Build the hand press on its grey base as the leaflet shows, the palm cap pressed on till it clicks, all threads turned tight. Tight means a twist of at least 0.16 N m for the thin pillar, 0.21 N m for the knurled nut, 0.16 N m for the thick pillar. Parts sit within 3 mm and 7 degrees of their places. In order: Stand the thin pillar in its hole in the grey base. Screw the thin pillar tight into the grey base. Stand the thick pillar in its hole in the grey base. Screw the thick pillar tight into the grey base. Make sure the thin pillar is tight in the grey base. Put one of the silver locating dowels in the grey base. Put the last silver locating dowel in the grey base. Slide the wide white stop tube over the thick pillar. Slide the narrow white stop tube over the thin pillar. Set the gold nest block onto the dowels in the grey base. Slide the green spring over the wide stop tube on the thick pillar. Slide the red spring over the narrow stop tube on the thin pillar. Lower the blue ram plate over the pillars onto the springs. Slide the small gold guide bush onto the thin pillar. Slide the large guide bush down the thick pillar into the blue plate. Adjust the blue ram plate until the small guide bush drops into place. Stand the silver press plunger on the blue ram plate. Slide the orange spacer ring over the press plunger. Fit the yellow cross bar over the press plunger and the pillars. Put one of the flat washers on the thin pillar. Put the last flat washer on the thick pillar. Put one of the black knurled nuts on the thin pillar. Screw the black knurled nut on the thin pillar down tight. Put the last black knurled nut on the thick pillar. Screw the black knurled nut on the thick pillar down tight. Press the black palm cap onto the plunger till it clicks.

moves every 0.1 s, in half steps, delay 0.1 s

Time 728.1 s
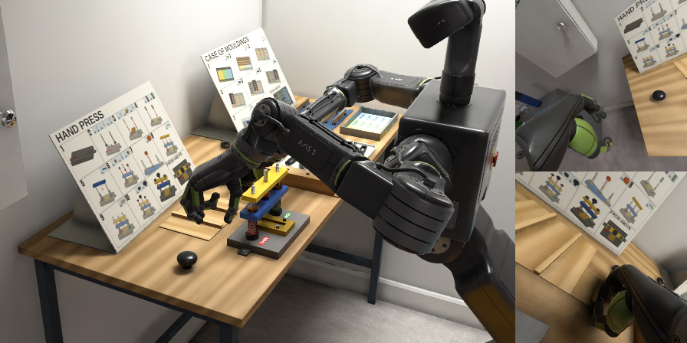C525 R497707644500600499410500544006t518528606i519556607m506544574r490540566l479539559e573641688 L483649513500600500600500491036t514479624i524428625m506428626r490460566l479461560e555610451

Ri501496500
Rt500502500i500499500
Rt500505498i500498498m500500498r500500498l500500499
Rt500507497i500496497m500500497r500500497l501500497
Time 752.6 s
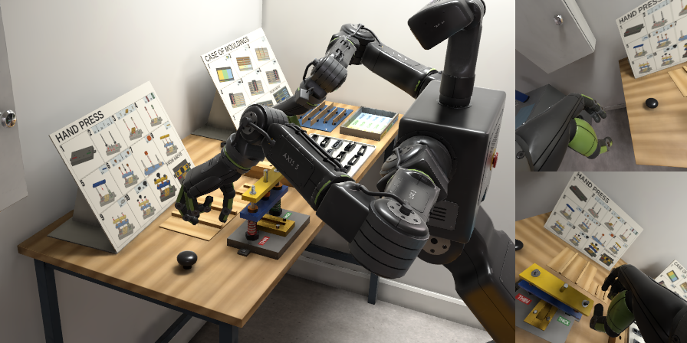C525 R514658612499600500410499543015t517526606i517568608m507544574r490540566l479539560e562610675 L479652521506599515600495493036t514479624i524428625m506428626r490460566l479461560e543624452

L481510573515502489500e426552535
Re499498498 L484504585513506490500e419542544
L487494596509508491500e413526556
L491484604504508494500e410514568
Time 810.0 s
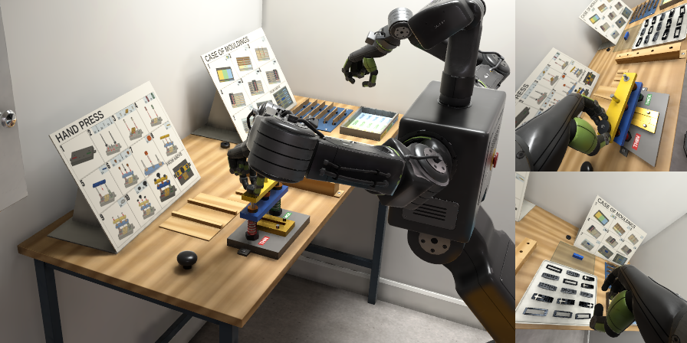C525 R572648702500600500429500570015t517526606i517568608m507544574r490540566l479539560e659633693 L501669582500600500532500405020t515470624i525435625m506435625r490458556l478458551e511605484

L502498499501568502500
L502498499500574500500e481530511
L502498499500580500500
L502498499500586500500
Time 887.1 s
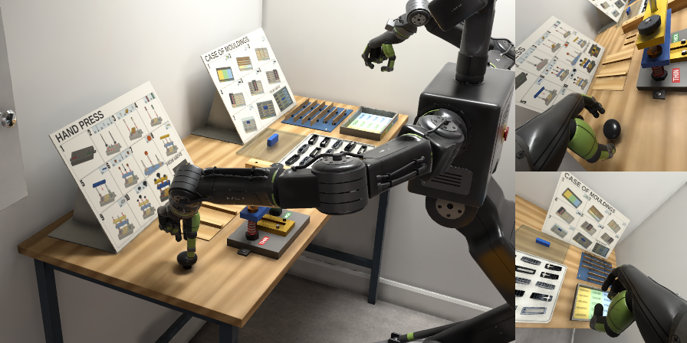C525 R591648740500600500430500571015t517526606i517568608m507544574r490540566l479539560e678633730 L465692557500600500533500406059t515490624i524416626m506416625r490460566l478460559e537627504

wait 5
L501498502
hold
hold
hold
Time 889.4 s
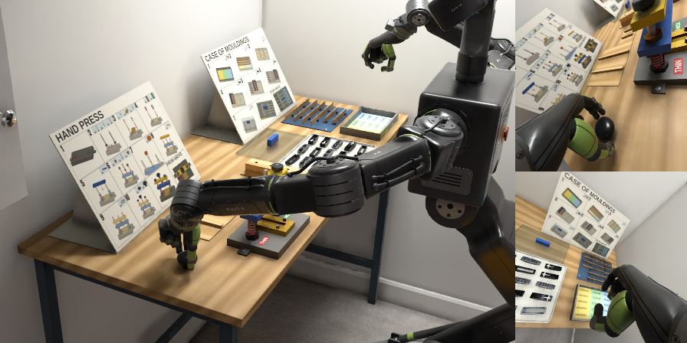C525 R591648740500600500430500571015t517526606i517568608m507544574r490540566l479539560e678633730 L465700558500600500534500406049t515485624i524420626m506421626r490460566l478460559e535629506

Lt500496500i500505500m500505500
Li500506500m500505500
Lt500496500i500506500m500505500
Lt500496500i500506500m500505500
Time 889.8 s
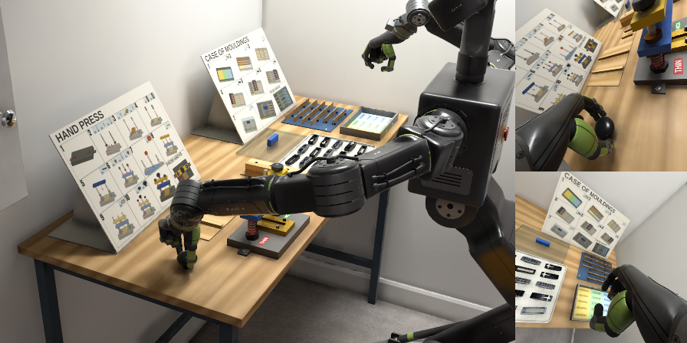C525 R591648740500600500430500571015t517526606i517568608m507544574r490540566l479539560e678633730 L465700558500600500534500406041t515482624i524426626m506426626r490460566l478460559e535629506

Lt500497499i500502499m500502499
Lt501489498i499505498m500504498r500499498l501500499
Lt501481496i499508498m500507497r500500497l501500497
Lt502479496i499509498m500509497
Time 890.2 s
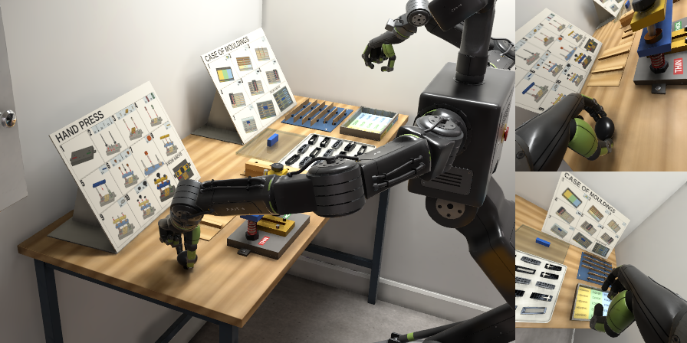C525 R591648740500600500430500571015t517526606i517568608m507544574r490540566l479539560e678633730 L465700558500600500534500406038t515481624i524428625m506428625r490460564l479460558e535629506

Li499510499r500500497
Li498511498m500510497r500500497l500500498
Ll501500498
Lr500500497l501499498
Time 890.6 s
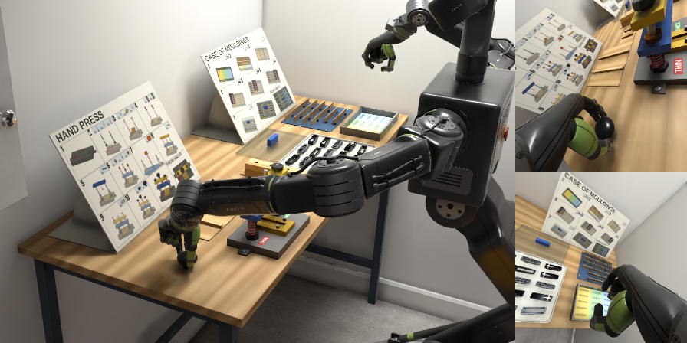C525 R591648740500600500430500571015t517526606i517568608m507544574r490540566l479539560e678633730 L465700558500600500534500406037t515480624i524428625m506428625r491460561l479460555e535629506

Ll500499498
L502492499
L502482499r499499498l500500498
L500468500
L500458500r500499498l500499498
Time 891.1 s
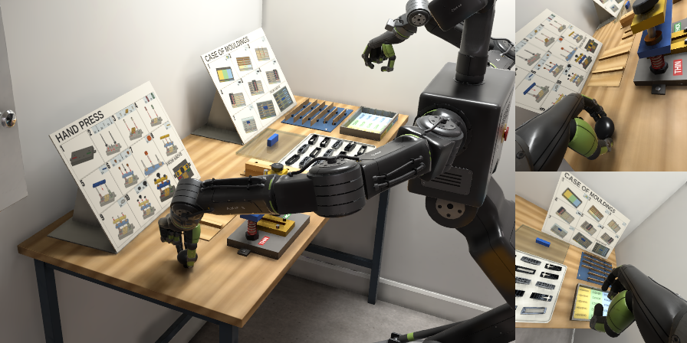C525 R591648740500600500430500571015t517526606i517568608m507544574r490540566l479539560e678633730 L465698558500600500534500406037t515480624i524428625m506428625r490459558l479459553e536628505

L503440501
L506416504
L519402516t501480496r499499499
L538404533
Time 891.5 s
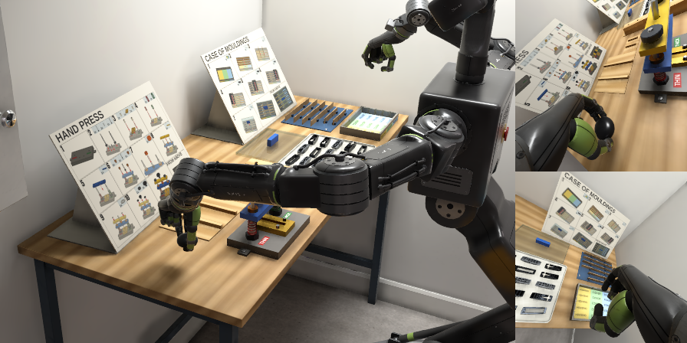C525 R591648740500600500430500571015t517526606i517568608m507544574r490540566l479539560e678633730 L466684559500600500534500406037t515480624i524428625m506428625r490459557l478458551e539626503

L557418550e520482486
L572434563499502498500e516486488
L578444571
L578448571
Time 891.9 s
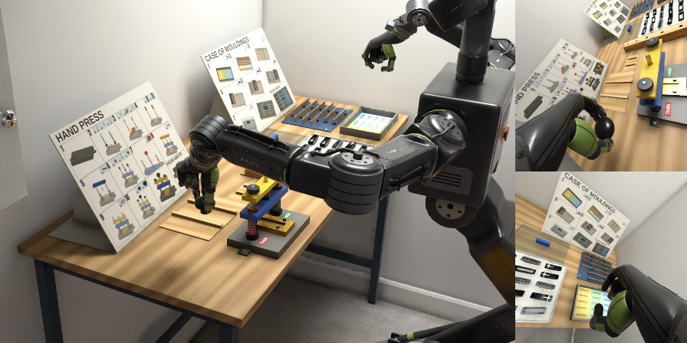C525 R591648740500600500430500571015t517526606i517568608m507544574r490540566l479539560e678632730 L479667570500600500533500406037t515480624i524428625m506428625r490458556l478458551e543624500

L578446571
L578446571
L580448570
L578448571
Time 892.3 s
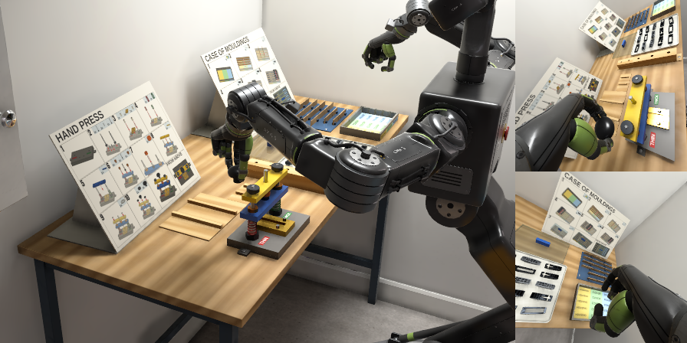C525 R591648740500600500430500571015t517526606i517568608m507544574r490540566l479539560e678632730 L496656585500600500533500406037t515480624i524428625m506428625r490458556l478458551e542621501

L566470559e488468517
L543512539
L520534519
L504532505
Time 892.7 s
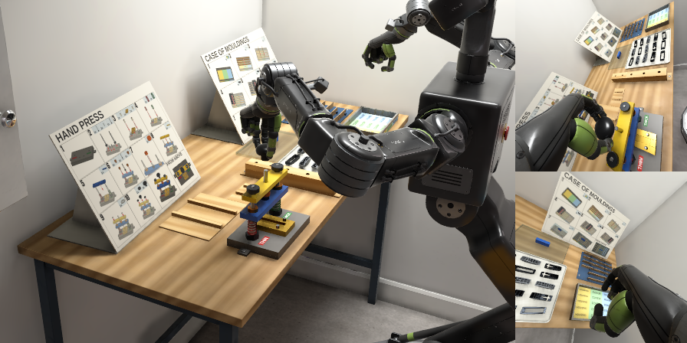C525 R591648740500600500430500571015t517526606i517568608m507544574r490540566l479539560e678632730 L508654597500600500533500406037t515480624i524428625m506428625r490458556l478458551e540617503

L499518498
L499508498
hold
hold
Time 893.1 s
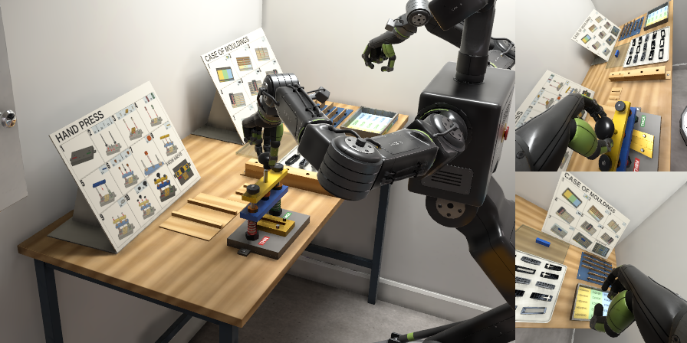C525 R591648740500600500430500571015t517526606i517568608m507544574r490540566l479539560e678632730 L508657597500600500533500406037t515480624i524428625m506428625r490458556l478458551e540618503

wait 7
L499500498
hold
hold
hold
L498498501t501480495i499510498m500509498r500499499
L498500505499500503500
L496502506
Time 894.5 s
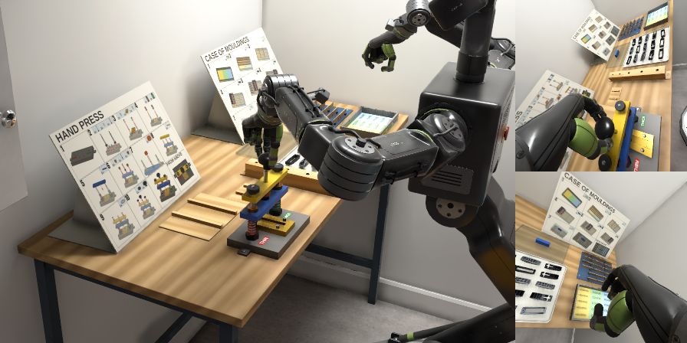C525 R591648740500600500430500571015t517526606i517568608m507544574r490540566l479539560e678632730 L508657597500600500533500406037t515480624i524428625m506428625r490458556l478458551e540618503

L497508504
L497510499
L499510498
L501510497
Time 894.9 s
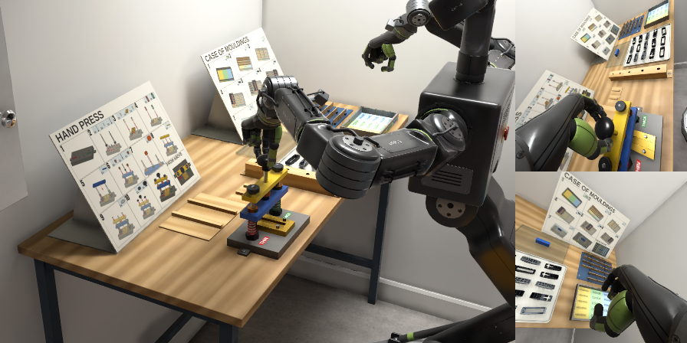C525 R591648740500600500430500571015t517526606i517568608m507544574r490540566l479539560e678632730 L507659598499600500533500406037t515480624i524428625m506428625r490457556l478458551e539618503

L502510499
L500510500
L498510501
hold
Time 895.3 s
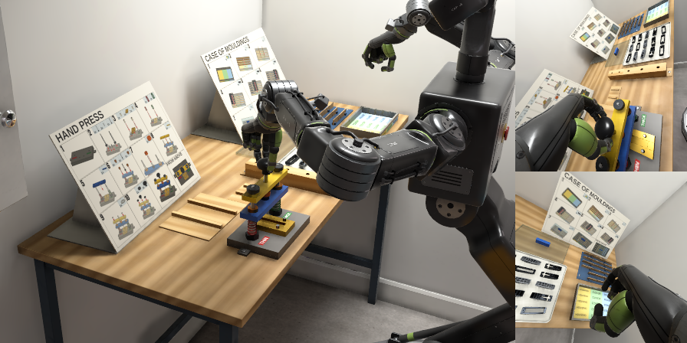C525 R591648740500600500430500571015t517526606i517568608m507544574r490540566l479539560e678632730 L507662597499600500533500406037t515480624i524428625m506428625r490457556l478458551e539619503

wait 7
Lt503474493i499513497m499512496
Lt505461486i498521494m499519493r500500501
Lt505457483i497523493m499521492
L499504498t505456482i497524493m500522492r500499500
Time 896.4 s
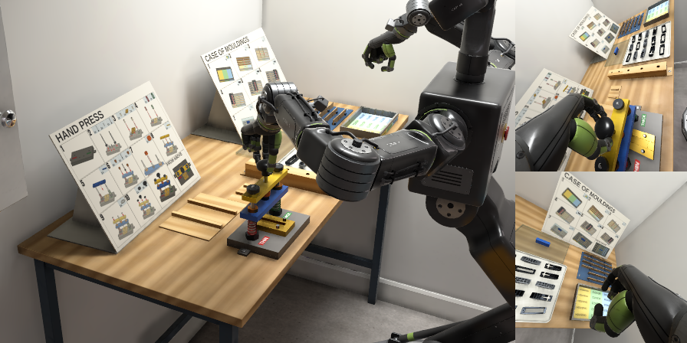C525 R591648740500600500430500571015t517526606i517568608m507544574r490540566l479539560e678632730 L507662598499600500533500406036t515479624i524428625m505428625r490458556l478458551e539619503

L500510500
L500514500
L499518498
L499518498
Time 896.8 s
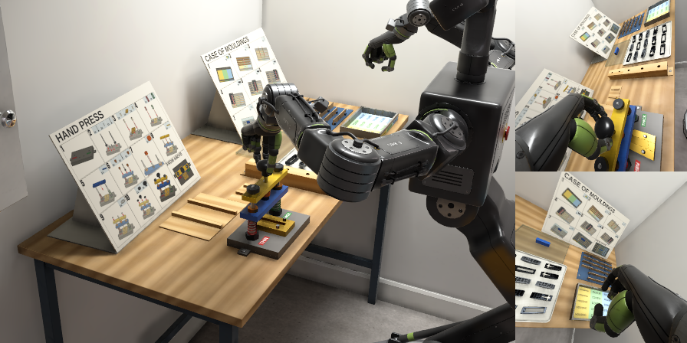C525 R591648740500600500430500571015t517526606i517568608m507544574r490540566l479539560e678632730 L507663598498600500533501406035t515479624i525429625m506429625r490457556l478458551e539619503

L498500501500500500500
L500500500499500498500
hold
Lt506456481i496523492
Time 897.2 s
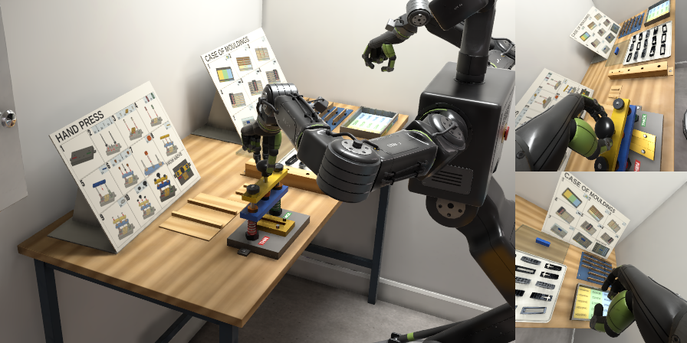C525 R591648740500600500430500571015t517526606i517568608m507544574r490540566l479539560e678632730 L507662598499600500533501406035t515479624i525429626m507429625r490457556l478458551e539619503

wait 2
Lt506460485i496521493m499520492
Lt502481496i498510498m499509498
Lt500501500i500499500m500499500
Lt500502500i501498500m501497500
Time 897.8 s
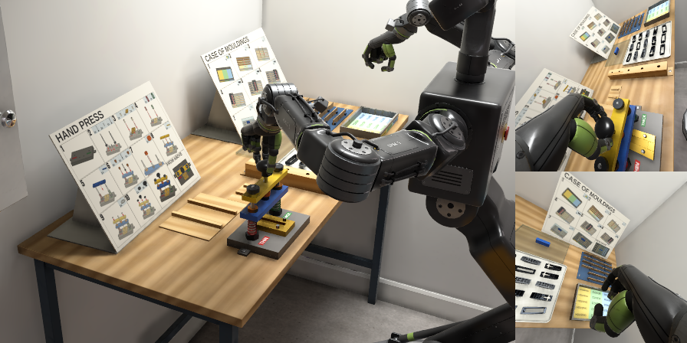C525 R591648740500600500430500571015t517526606i517568608m507544574r490540566l479539560e678632730 L507662598499600500533501406037t515481624i525428626m506428626r490457556l478458551e539619503

Lt500504500i501495500m501495500
L500500500498500501500t500511500i500488500m500487500r500501502l500501502
Lt500520499i499481500m500480500r500502506l500501503
Lt500515500i499485500m500485500r500501504l501503504
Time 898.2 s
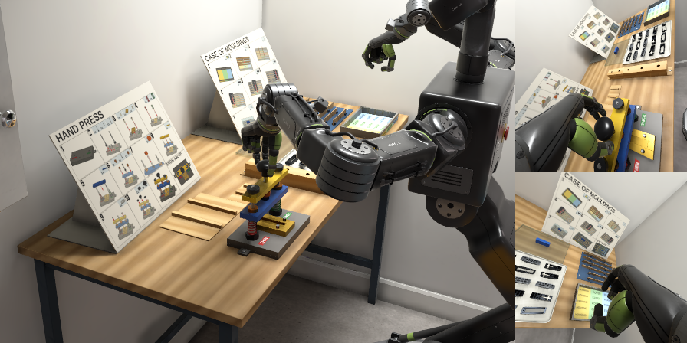C525 R591648740500600500430500571015t517526606i517568608m507544574r490540566l479539560e678632730 L507663598499600499533500406061t514492625i525416626m506415626r490458558l478459553e539619503

Lt500507500m500493500r500502506l501501505
Lr500501505l500500503
Li499500500r500502503l500500503
Lt501499500r500500502
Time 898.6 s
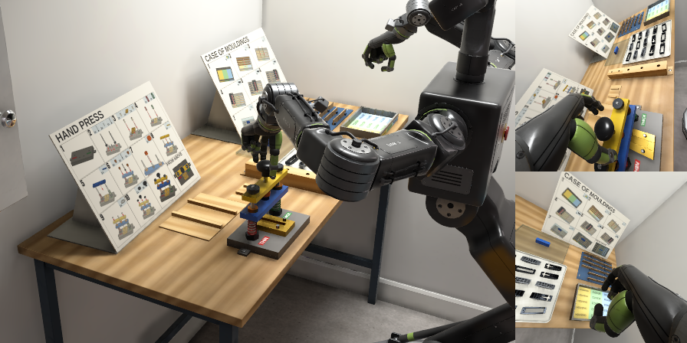C525 R591648740500600500430500571015t517526606i517568608m507544574r490540566l479539560e678632730 L507662598499600499533500406076t515499624i524408626m507408626r490460565l478461558e539619503

hold
L501492497l500500501
L501480497
L500462500
L500444500
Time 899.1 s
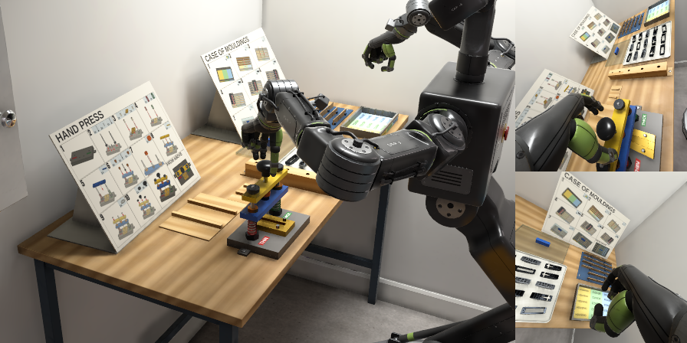C525 R591648740500600500430500571015t517526606i517568608m507544574r490540566l479539560e678632730 L507658597499600499533500406075t515498624i524408626m507408626r490460566l478461559e539618504

L495432476
L486426442
L477442409501500497500
L471464388
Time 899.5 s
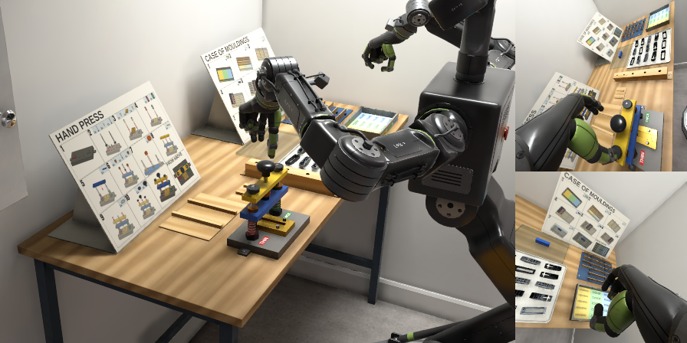C525 R591648740500600500430500571015t517526606i517568608m507544574r490540566l479539560e678632730 L504645587499600500533500406075t515498624i524408626m507408626r490460566l478461559e543620500

L466478379
L466482377499502498500
L471486397
L480490425
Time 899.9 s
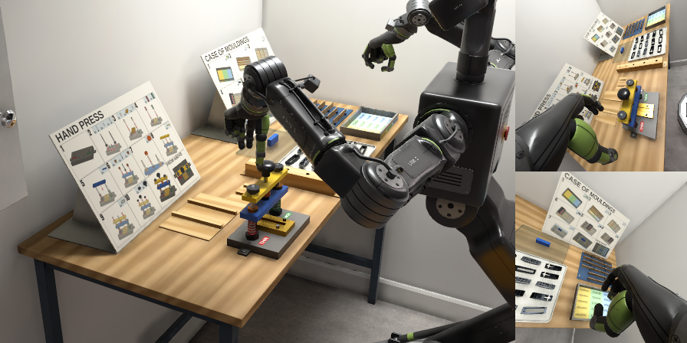C525 R591648740500600500430500571015t517526606i517568608m507544574r490540566l479539560e678632730 L497640562500600500533500406075t515498624i524408626m507408626r490460566l478461559e551627494

L488492457
L492496479
L497498493
hold
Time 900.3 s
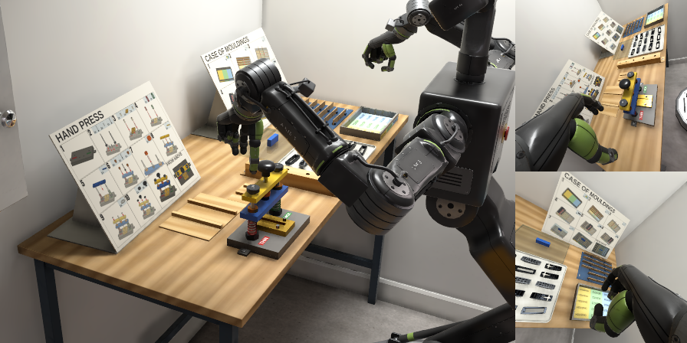C525 R591648740500600500430500571015t517526606i517568608m507544574r490540566l479539560e678632730 L496639556500600500533500406075t515498624i524408626m507408626r490460566l478461559e552628493

hold
hold
hold
hold
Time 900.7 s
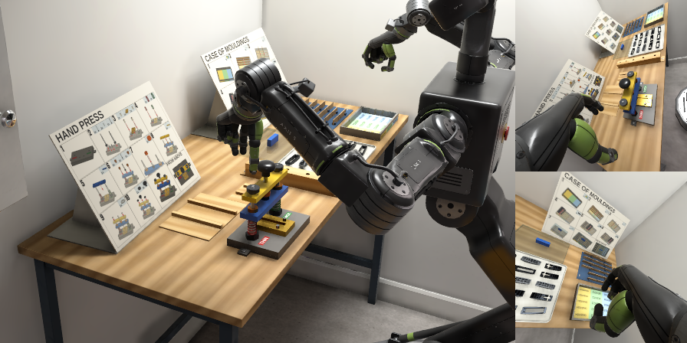C525 R591648740500600500430500571015t517526606i517568608m507544574r490540566l479539560e678632730 L496639556500600499533499406075t515498624i524408626m507408626r490460566l478461559e552628493

hold
hold
hold
hold
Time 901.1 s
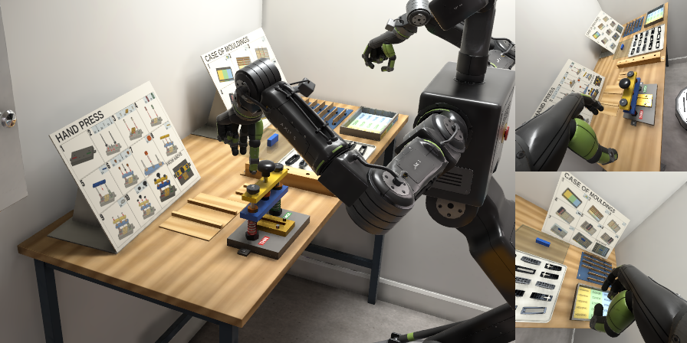C525 R591648740500600500430500571015t517526606i517568608m507544574r490540566l479539560e678632730 L496639556500600499533499406075t515498624i524408626m507408626r490460566l478461559e552628493

done
